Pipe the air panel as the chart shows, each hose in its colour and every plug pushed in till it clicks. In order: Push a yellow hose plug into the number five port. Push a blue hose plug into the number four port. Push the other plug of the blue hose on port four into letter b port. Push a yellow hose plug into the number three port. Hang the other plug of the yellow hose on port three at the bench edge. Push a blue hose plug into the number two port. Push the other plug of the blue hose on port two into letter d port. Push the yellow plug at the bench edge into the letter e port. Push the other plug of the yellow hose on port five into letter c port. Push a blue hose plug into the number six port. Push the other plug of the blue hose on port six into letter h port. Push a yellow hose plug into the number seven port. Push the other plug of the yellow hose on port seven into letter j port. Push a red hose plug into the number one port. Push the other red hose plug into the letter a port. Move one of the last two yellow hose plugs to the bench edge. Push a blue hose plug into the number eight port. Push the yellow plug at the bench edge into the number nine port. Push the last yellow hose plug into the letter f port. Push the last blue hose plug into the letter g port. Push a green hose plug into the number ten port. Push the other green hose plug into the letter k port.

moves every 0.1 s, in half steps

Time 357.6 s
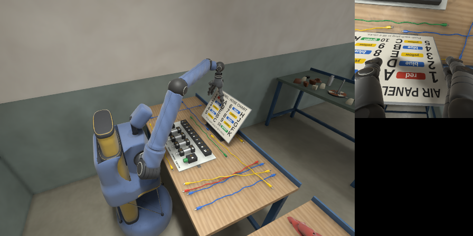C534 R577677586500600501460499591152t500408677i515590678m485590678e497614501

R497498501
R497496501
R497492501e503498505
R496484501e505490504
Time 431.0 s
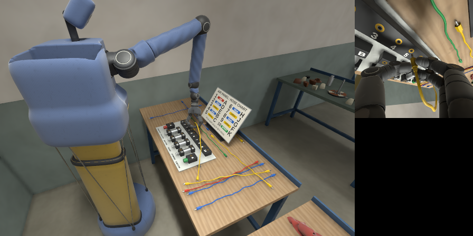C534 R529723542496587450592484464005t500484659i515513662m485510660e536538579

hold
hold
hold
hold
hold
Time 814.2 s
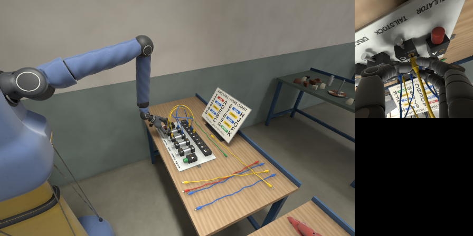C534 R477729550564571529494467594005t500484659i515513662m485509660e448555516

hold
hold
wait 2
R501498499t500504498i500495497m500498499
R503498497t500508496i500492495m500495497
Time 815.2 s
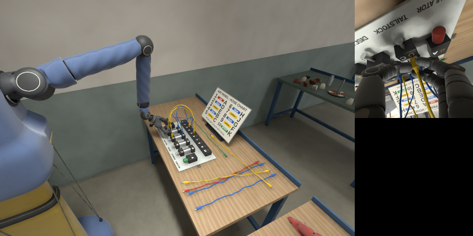C534 R477729550564571529494468594001t500486659i515513661m485505658e448555516

R499508499i500488495
R500510500m500496498
R500506500i500487494
R499502499
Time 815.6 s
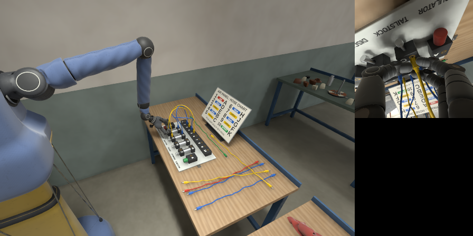C534 R477731550564571529494468594000t500486658i515513661m485504658e449557516

hold
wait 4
R499500499t500510495i500489495m500498499
R497498497t500503497i500495497m500504500
Rt500497500i500503499m500512502
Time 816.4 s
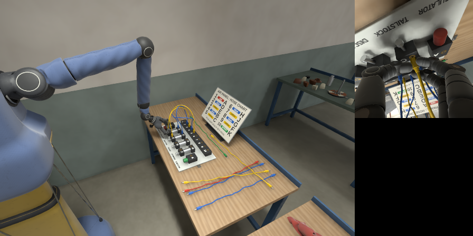C534 R477731550564571529494467594002t500486658i515514661m485506658e449557516

R500496497500500503500t500494500i500505499m500514502
R501490499500498511500t500494501i500505500m500512502e482470518
R503480500499498521500m500506501
R501474501497496528500i500501500m500502500
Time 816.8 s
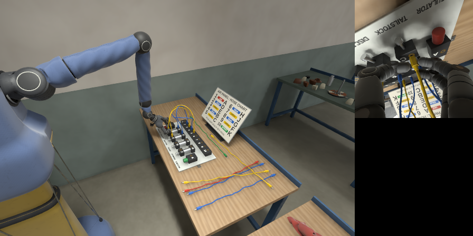C534 R478730550556577529496468595017t500480659i515519660m485519660e445551519

R500474503499496530500
R501482501499498521500m500499500
Rt500501500
hold
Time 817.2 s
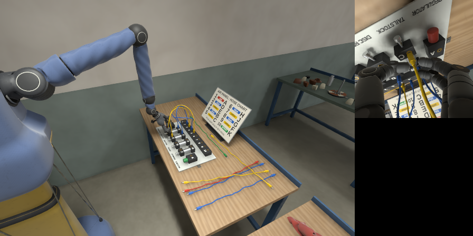C534 R478727551547584528499468595017t500480659i515519660m485519660e441541521

hold
Rt500504500i500496500m500496500
Rt500505500i500495500m500495500
Ri500495500m500495500
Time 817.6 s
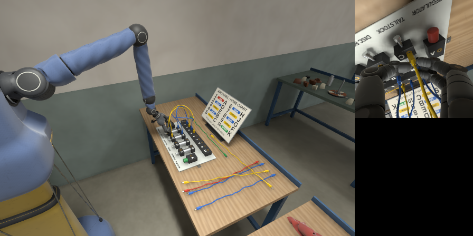C534 R478727551546584528499468595009t500484659i515515660m485515660e440541521

Rt500501500i500495500m500495500
Rt500498499i500495500m500495500
Ri500495500m500495500
Rt500501500i500500499m500500499
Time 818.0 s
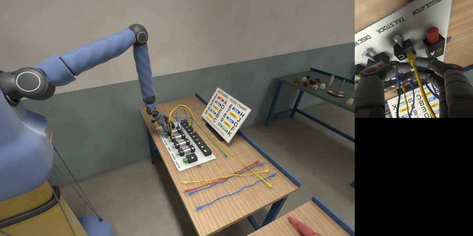C534 R478727551546584529499468595006t500482659i515511660m485510660e440541521

Rt500510496i500495497m500495497
Rt500517490i500489493m500489493
Rt500519488i500484491m500486492
Rt500516490i500485492m500492496
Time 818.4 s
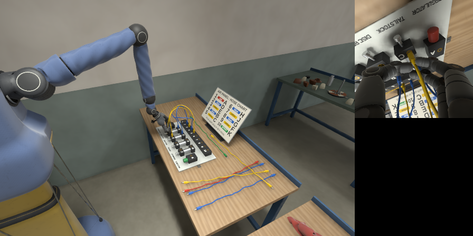C534 R478727551546584529499468595000t500486658i515512660m485501654e440541521

Rt500514491i500485493m500497500
Rt500517489i500483491m500496498
Rt500519487i500481490m500494497
Rt500521485i500479488m500492495
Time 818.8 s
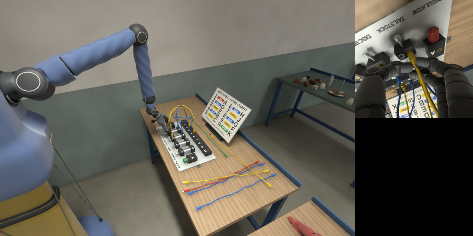C534 R478727551546584528499468595000t500488659i515512660m485500655e440541521

Rt500522484i500478488m500491495
R497498497i500477488
R497502494m500491494
R496508490
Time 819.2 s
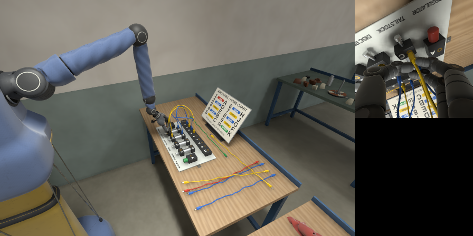C534 R478727550546584529499468595000t500488659i515513660m485499656e440541521

R499514490
R500522492
R501528493
R501532496
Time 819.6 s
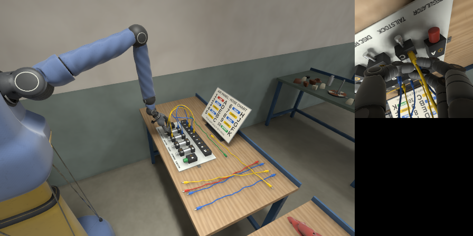C534 R478728550546584529499468595000t500490658i515515659m485499656e441542521

hold
R500530494
Re513534496
hold
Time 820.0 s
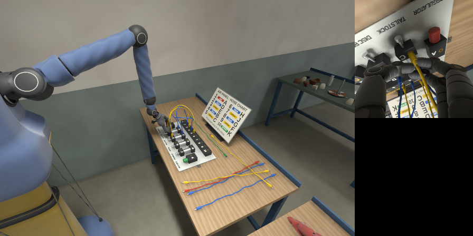C534 R478728550546584530499467594000t500490657i515515658m485499655e442543521

hold
hold
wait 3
R500512492
R500502489
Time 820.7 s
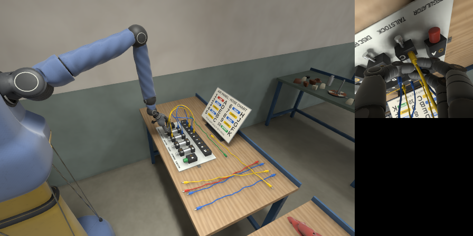C534 R478728550545584529499467595000t500490657i515515658m485499655e441543521

R501508490
R500516492
R500522486t500517488i500479491
R501528487
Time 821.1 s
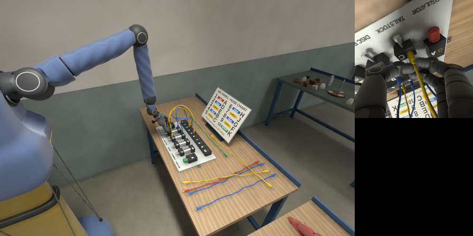C534 R478728551546584529499467595000t500493656i515511658m485499655e441542521

R501528487m500490495
Ri500478491
hold
hold
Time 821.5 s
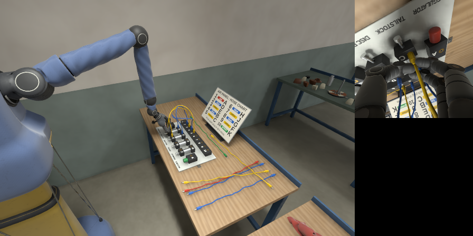C534 R479729551545584530499467594000t500493656i515512658m485500655e442543520

hold
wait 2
R499508493
R499498496
R499494496
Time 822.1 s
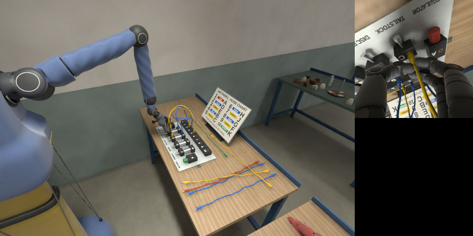C534 R479729551545584529499468595000t500492657i515510659m485499656e442543520

R499492496
Re499510507
hold
R497502494t500518486i500480489
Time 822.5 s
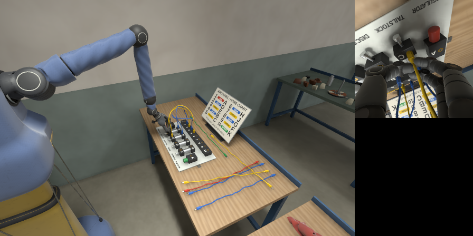C534 R479728551546584529499468595000t500492658i515508659m485499656e440542522

R499510493m500490493
R499510493
hold
hold
hold
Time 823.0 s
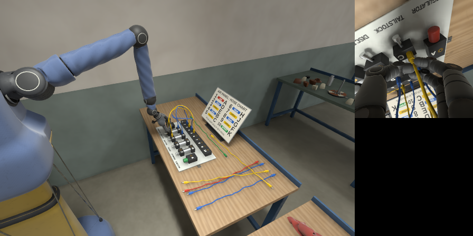C534 R479729551546584529499468595000t500492657i515508659m485499656e441543521

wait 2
Rt500515489i500483492m500493496
Rt500502496i500496497m500506501
Rt500487501i500511501m500516503
Rt500481503i500516501m500523504
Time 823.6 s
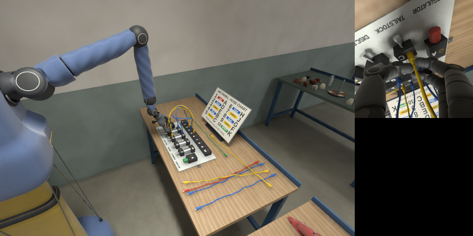C534 R479730551546584529499468595003t500486657i515514659m485509657e441543521

Rt500480505i500517502m500521504
Rt500489501i500510501m500512502
Rt500497500i500503501
Rt500501499
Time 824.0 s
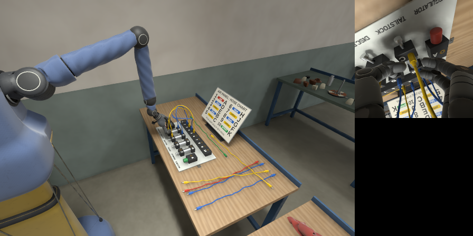C534 R479730551546584529499468595031t500472659i515526660m485524660e441544521

Ri500499500
Rt500502500
Rt500501500
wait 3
R493490499
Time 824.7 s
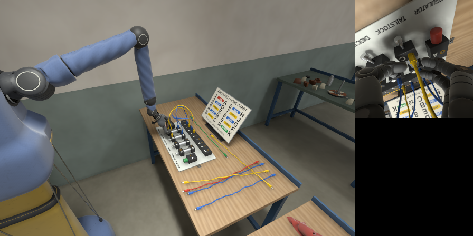C534 R479730551546584529499468595029t500474659i515526660m485524660e442544521

R483480500
R472462503
R463444503
R460422503499500501500e462432513
